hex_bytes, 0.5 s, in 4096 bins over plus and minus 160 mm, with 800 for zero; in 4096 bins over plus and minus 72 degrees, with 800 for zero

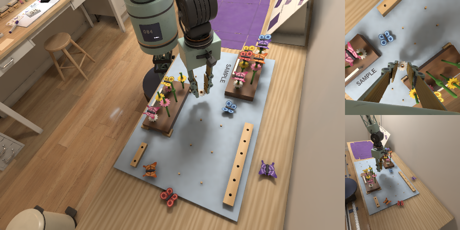R 25 622 514, 1 100 -1, -95 0 -32, 35. Base. Camera 1531, -13 83 54, 99 15 0

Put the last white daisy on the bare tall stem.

792AAD1E57F27FA7E1D1C800800800
